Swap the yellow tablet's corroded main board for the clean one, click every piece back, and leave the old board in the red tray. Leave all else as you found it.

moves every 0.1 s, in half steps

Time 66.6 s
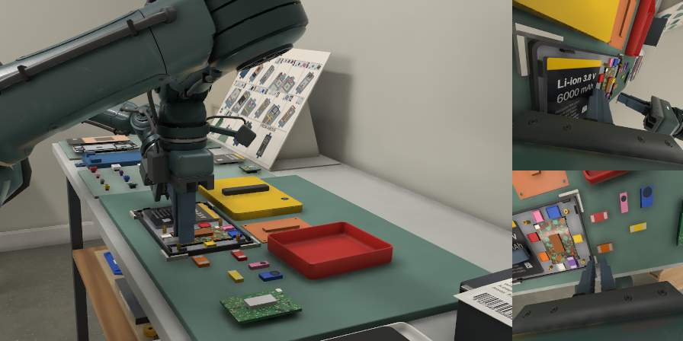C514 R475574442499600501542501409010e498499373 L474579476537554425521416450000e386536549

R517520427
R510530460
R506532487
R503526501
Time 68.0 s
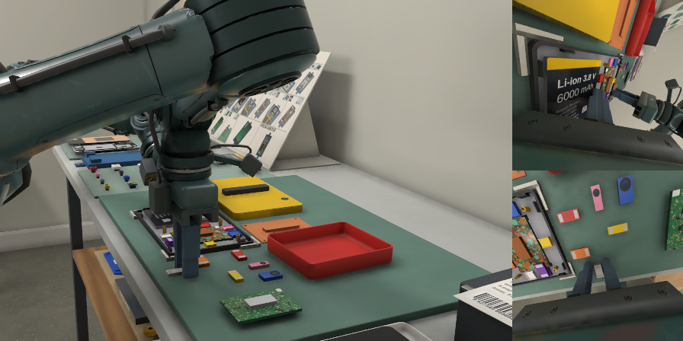C514 R477581432499600500542500409020e499503365 L474579476537554425521416450000e386536549

R503484501
R500472511
R498464527
R495470549e491480542
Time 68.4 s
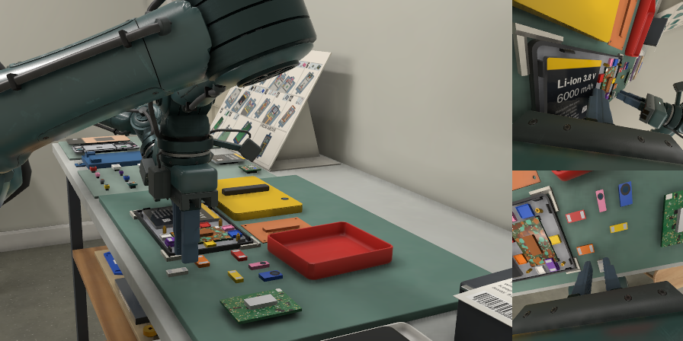C514 R477577434499600500542500409020e499500366 L474579476537554425521416450000e386536549

R492486574e491486570
R490500583e493500582
R490506579e492506578
R494508560
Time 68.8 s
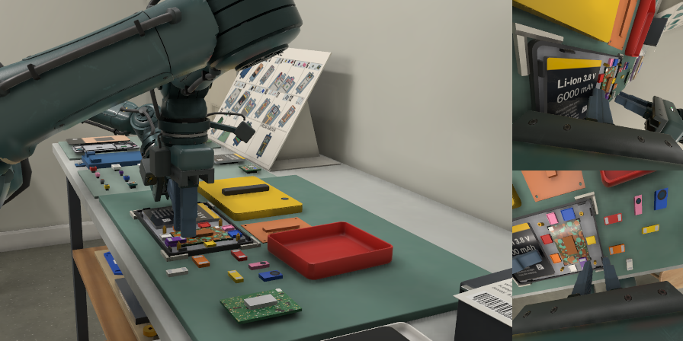C514 R475574450498600499542500409020e497499382 L474579476537554425521416450000e386536549

R496510540
R500510522
R502506510
hold
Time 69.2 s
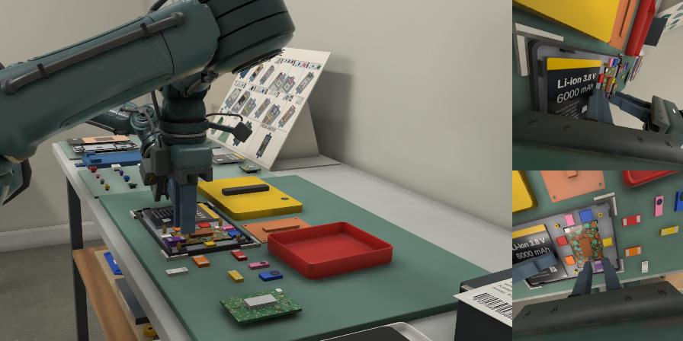C514 R474575456498600499542500409020e496501387 L474579476537554425521416450000e386536549

hold
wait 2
R503514501
R503524501
R501522502500500500500
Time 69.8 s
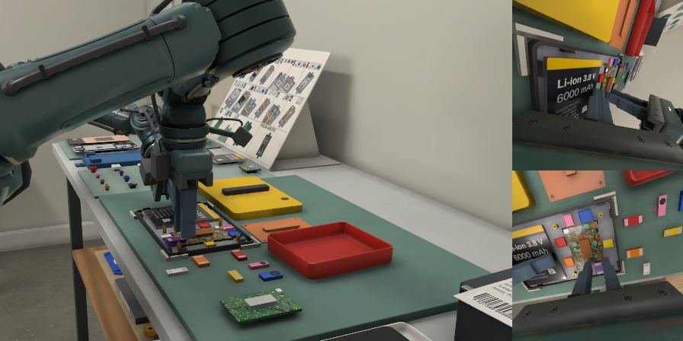C514 R474577456498600500542500409020e496502388 L474579476537554425521416450000e386536549

R501514502
hold
hold
R503502501500500500479
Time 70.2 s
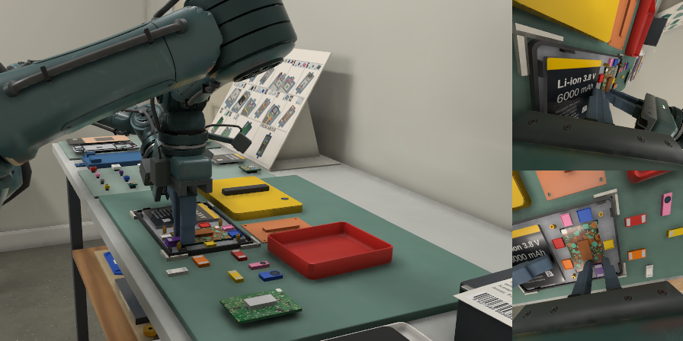C514 R474579456499600500542501409020e497502388 L474579476537554425521416450000e386536549

hold
hold
hold
R503500501
R503492501
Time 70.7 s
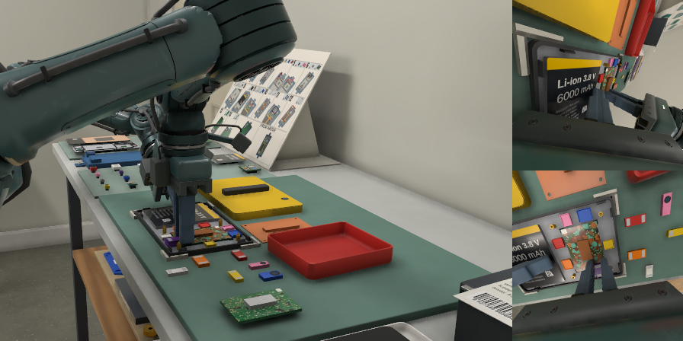C514 R474579456499600500542501409013e497502388 L474579476537554425521416450000e386536549

R503486501
R503484501
hold
hold
hold
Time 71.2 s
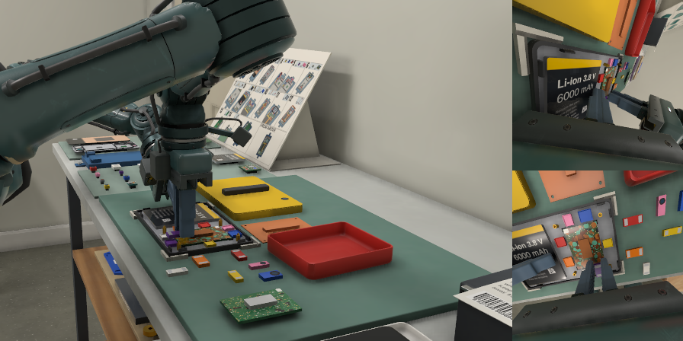C514 R474577456499600500542501409013e496501387 L474579476537554425521416450000e386536549

R504492494
R510482481
R519486454
R527496427e509492424
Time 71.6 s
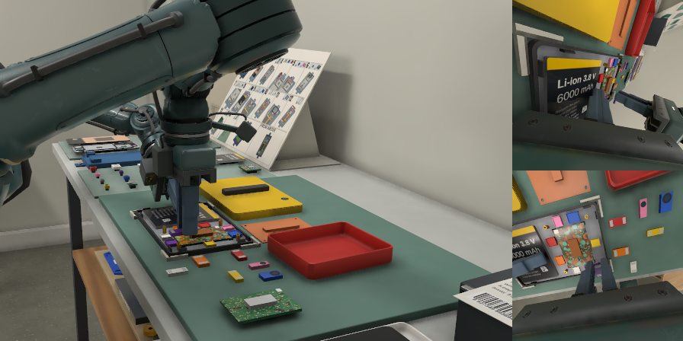C514 R476574448499600500542501409013e497500381 L474579476537554425521416450000e386536549

R532500410e508494405
R534502405e505502397
R532512412e502510405
R526522428e498516423
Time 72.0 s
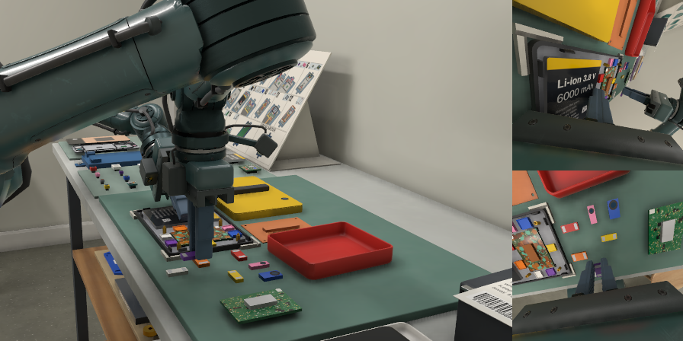C514 R483575429499600501542501409013e498500360 L474579476537554425521416450000e386536549

R516530457
R507532484
R502528499
R501518502
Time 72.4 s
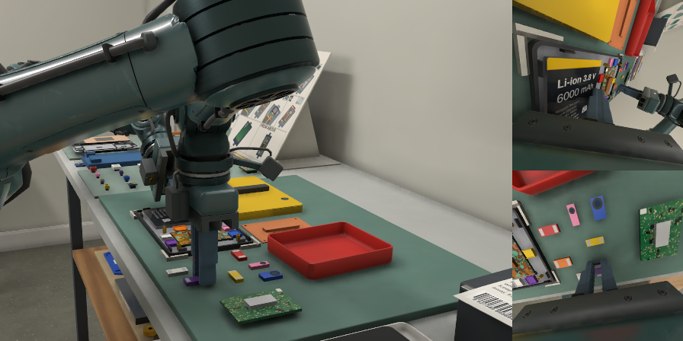C514 R484581425499600500542501409013e499504355 L474579476537554425521416450000e386536549

R503510503
hold
hold
R503502501
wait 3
R503502503500500500510
hold
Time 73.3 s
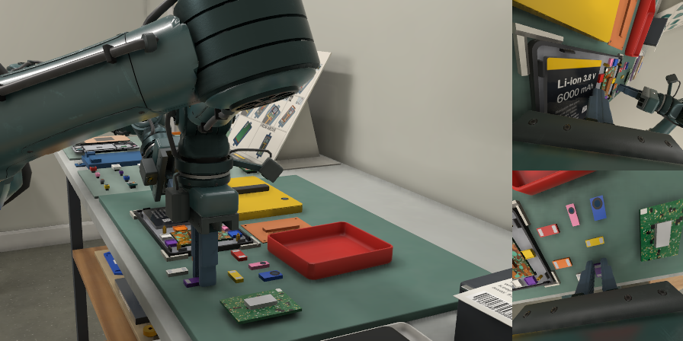C514 R484581425499600500542501409015e499504355 L474579476537554425521416450000e386536549

R501502502
hold
R503498501 L493538498505502509500
R503486503 L495522498504502505500
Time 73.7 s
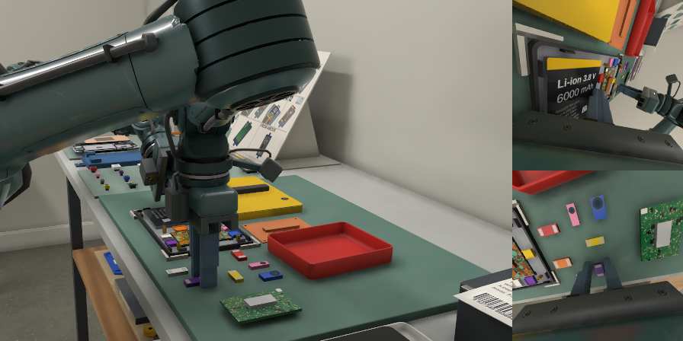C514 R484581425499600500542501409023e499504355 L474579476537554424522416451000e386536549

R502474510499502503505 L494498507503500503500
R498466527 L485468527503500501500
R494466550500500500500 L481448544506500500532
R490482575 L481462544517502506500
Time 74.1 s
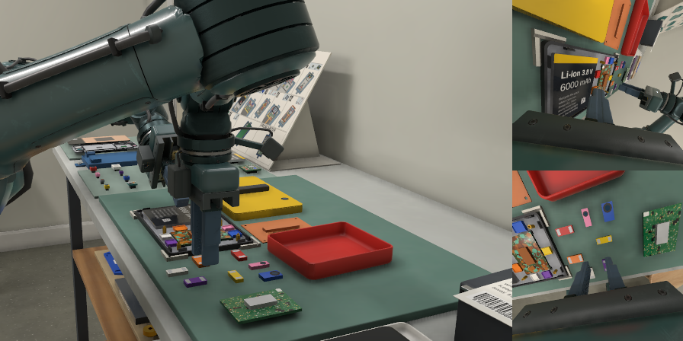C514 R484575429498600500541501409028e498501360 L472574480538554425522416450000e381534550

R489498592e499490597 L483486539527502515500
R488504597 L483498539533500517500
R488504595501500497500 L482500537534500517500
R488504586 L482500537534500517500
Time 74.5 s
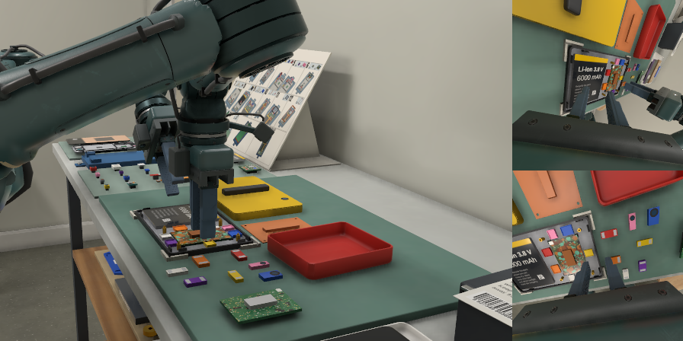C514 R481574451498600499541500409028e497501381 L468570489530574440530433432032e381528550

R492506572 L483498539534500517500e510468498
R495510547 L482498537533500517500
R497512525 L484498536533500517500
R499508509 L483498539533500517500
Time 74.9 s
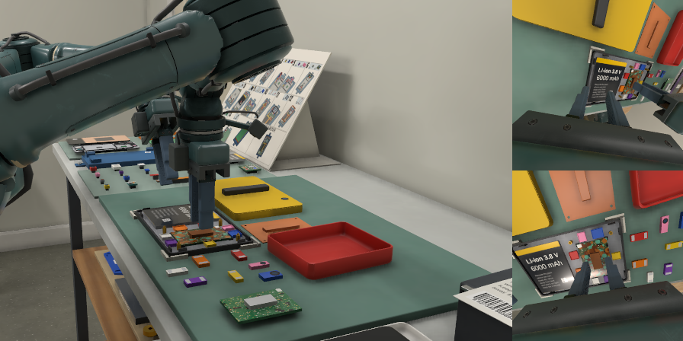C514 R480575462499600500542500409028e496503391 L464569498520590461537456418032e384522549

L481496540534500517500
L481496540534500517500
L482496537533500517500
L484496536530500516500
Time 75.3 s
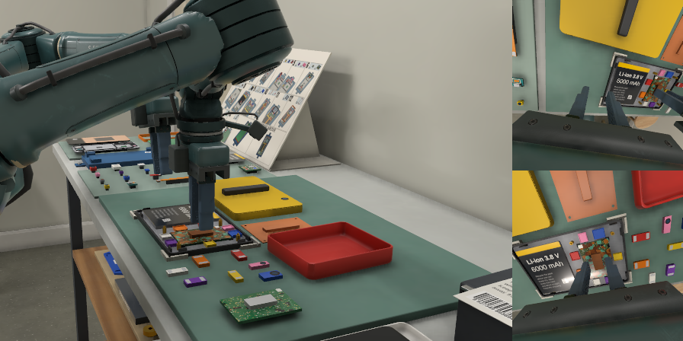C514 R480576462499600500541500409028e496503391 L460568506508598485541483411032e388518548

L487496533527500513500
L490496523519500510500
L494498513511500506500
L498500505505500502500
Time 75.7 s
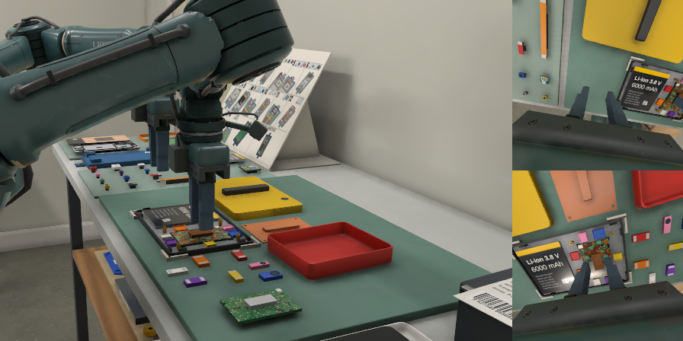C514 R480576462499600500541501409028e496503391 L458567511500600499542499409032e391515547

hold
hold
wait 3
R497500499
hold
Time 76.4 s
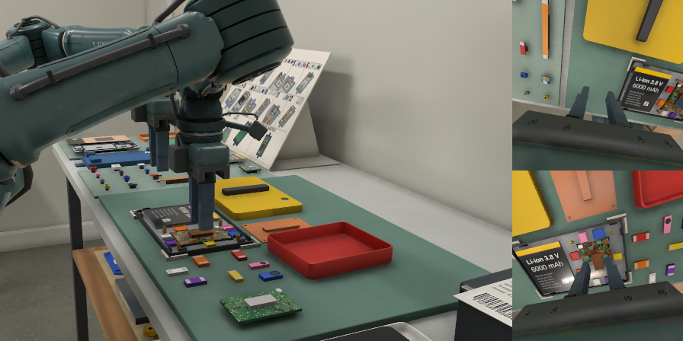C514 R479576462499600500541500409028e496503391 L458567511500600500542500409032e391515547

hold
hold
R500510500
R497520499e500502506
R497520499
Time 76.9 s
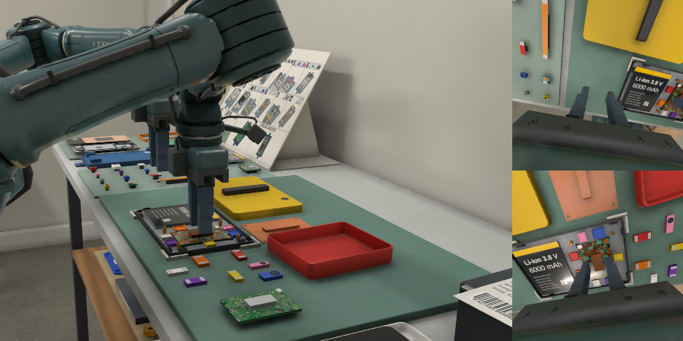C514 R479577462499600500541501409028e496504392 L458567511500600500542500409032e391515547

R500512500
R500506500
hold
R500500500500500500486
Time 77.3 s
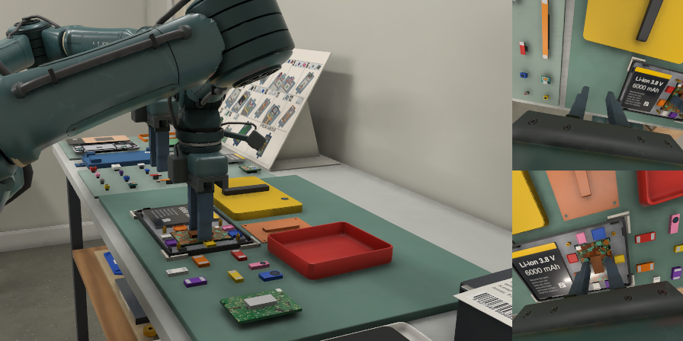C514 R479579462499600500541501409028e496504392 L458567511500600500542500409032e391515547

R500500500
hold
hold
R500498500
R500486500
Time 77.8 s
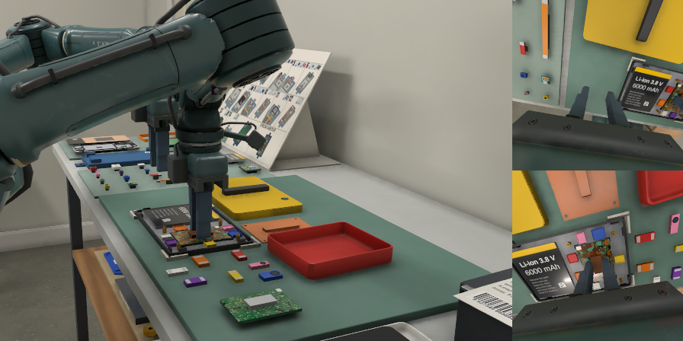C514 R479579462499600500541500409017e496504392 L458567511500600500542500409032e391515547

R504472499
R521464494
R542462486
R567476478 L500500500
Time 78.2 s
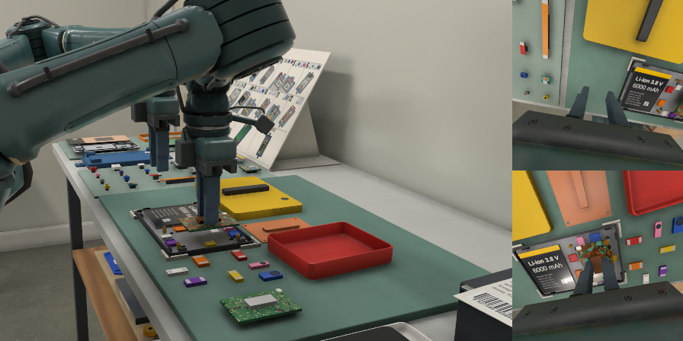C514 R482573461499600500542501409017e496502388 L458567511500600500542500409032e391515547

R585492471
R595502469
R595502469
R593502470497500499500
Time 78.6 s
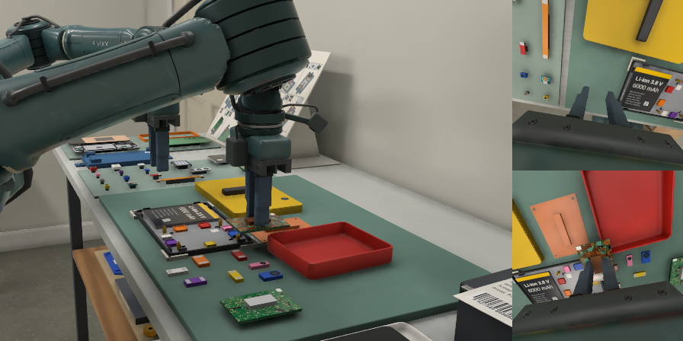C514 R503571454498600500542501409017e499505380 L458567511500600500542500409032e391515547

R593502468e506510483
R587502470e505510485
R576502475e505512490
R552508484
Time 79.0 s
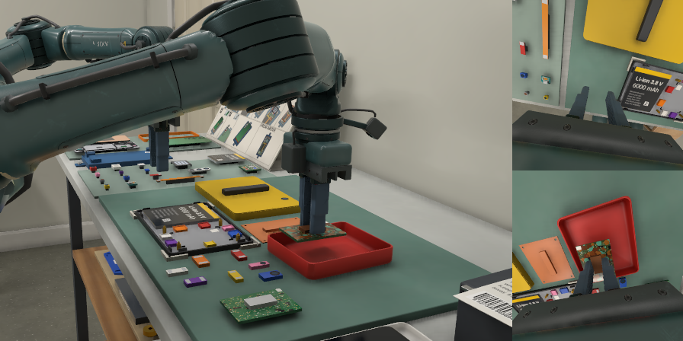C514 R521572448498600500542501409017e501508377 L458567511500600500542500409032e391515547

R529514491
R511510496
hold
hold
hold
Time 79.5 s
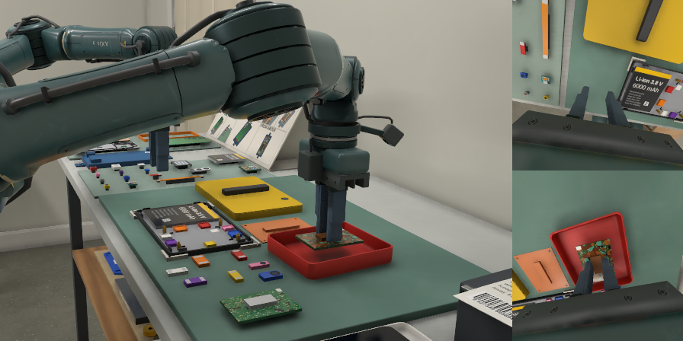C514 R525574447499600500542500409017e501510377 L458567511500600500542500409032e391515547

hold
R501510502
R499520503
R498526501
R500522500
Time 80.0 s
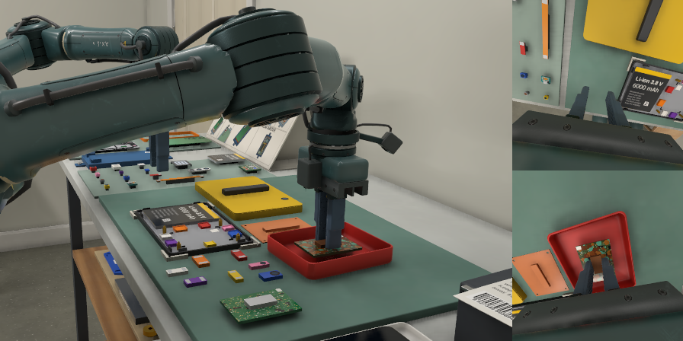C514 R525577447499600500542500409017e501511377 L458567511500600500542500409032e391515547

R500518500
R500514500
R500508500
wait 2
R500500500
hold
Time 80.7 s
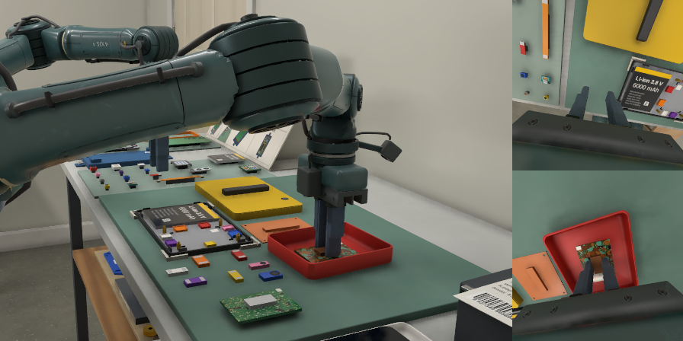C514 R525579447499600500541500409017e502512378 L458567511500600500542500409032e391515547

hold
hold
R500500500500500500511
hold
hold
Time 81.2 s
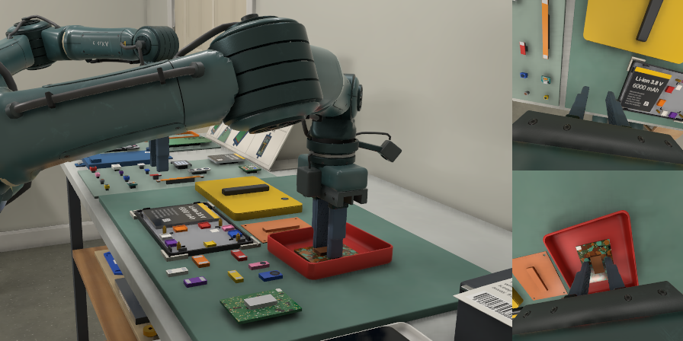C514 R525579447499600500541500409028e502512378 L458567511500600500542500409032e391515547

hold
R500496500
R500486500
R497474493
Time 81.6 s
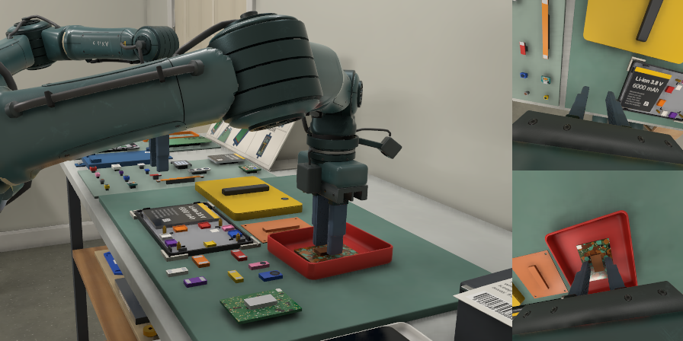C514 R525577447499600500542500409028e502512377 L458567511500600500542500409032e391515547

R489462478
R475462458
R462478435
R454496419501500502500
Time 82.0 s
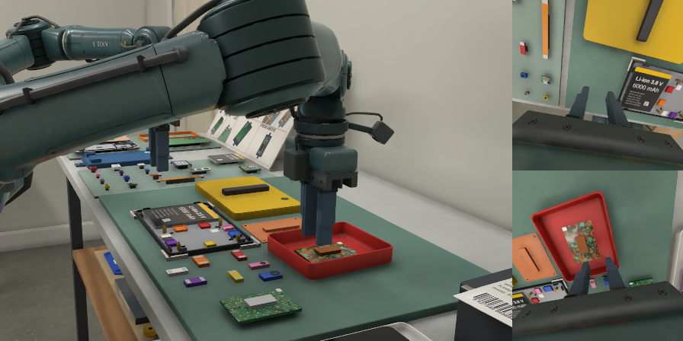C514 R519571436499600500542500409028e501507367 L458567511500600500542500409032e391515547

R449502413 L500500500
R449500413e483494408
R449500413e476492411
R450502414
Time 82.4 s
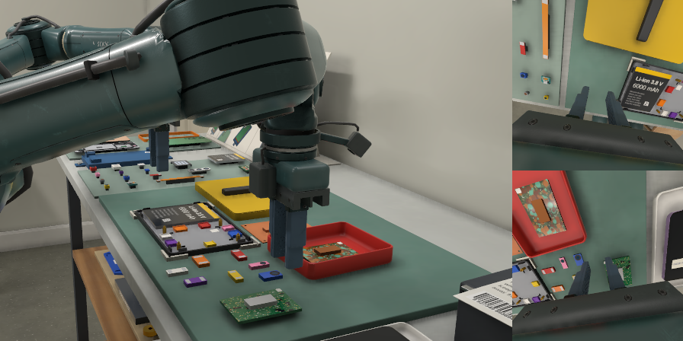C514 R508571417499600500542501409028e497506346 L458567511500600500542500409032e391515547

R454504421
R465510437499500503500
R478518461
R489520483
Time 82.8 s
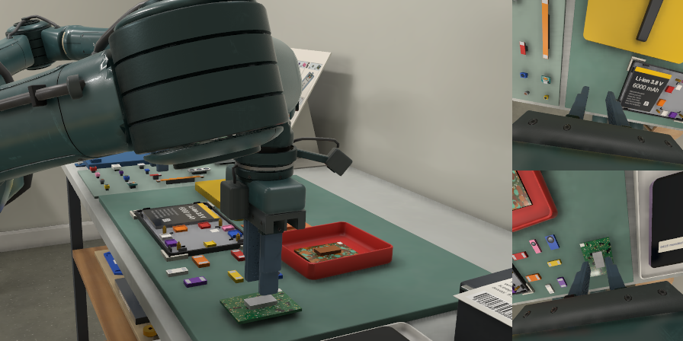C514 R501574406499600500542501409028e492509333 L458567511500600500542500409032e391515547

R496512495
R499504498
hold
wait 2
R503510501
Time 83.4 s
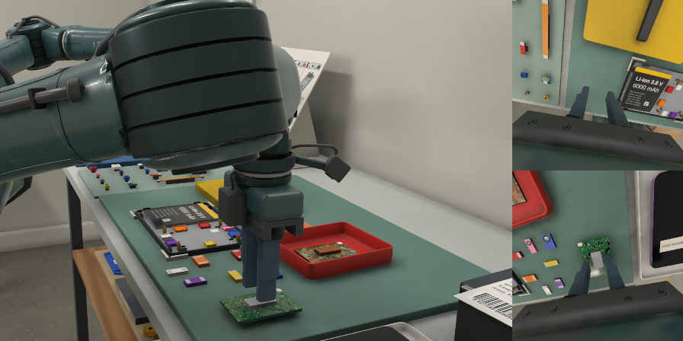C514 R501575405498600500542501409028e492510332 L458567511500600500542500409032e391515547

R504520500500498500500
R504518500
R501512502
hold
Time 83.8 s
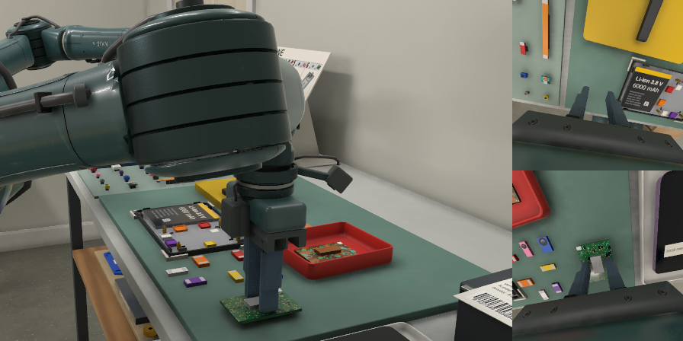C514 R502578406498600500542501409028e493511333 L458567511500600500542500409032e391515547

R500502500
R500500500499500498486
hold
R500500500500500500500
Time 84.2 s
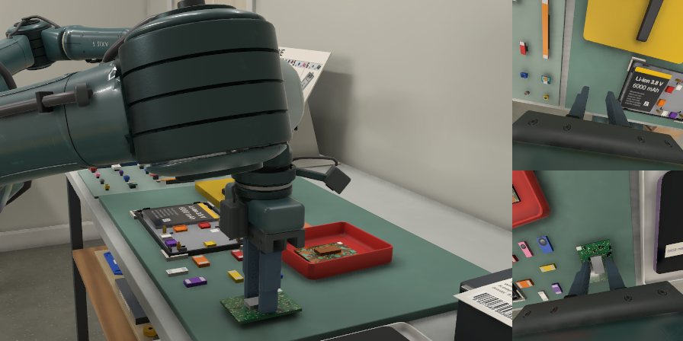C514 R502579406499600500542500409028e493511333 L458567511500600500542500409032e391515547

hold
hold
hold
hold
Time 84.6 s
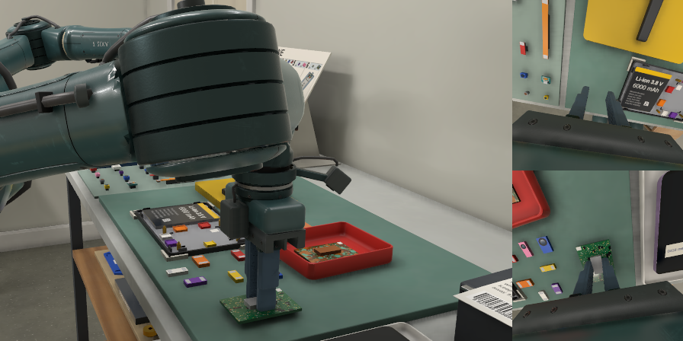C514 R502579406499600500542500409017e493511333 L458567511500600500542500409032e391515547

hold
R500498500
R499484503
R496470512
R483474543e511474539
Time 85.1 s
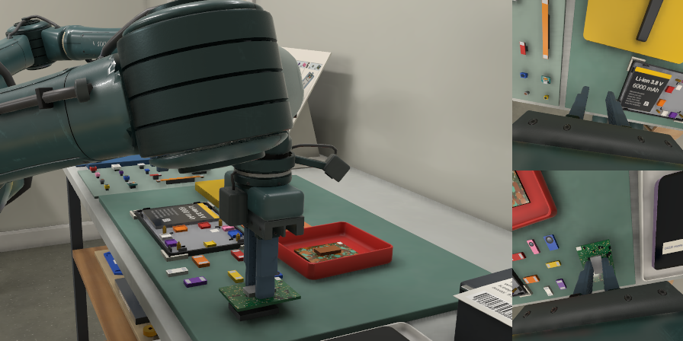C514 R501575408499600500542500409017e493510333 L458567511500600500542500409032e391515547

R469484574e522470573
R462494594e526472593
R460498601e523480603
R458500602e516484607
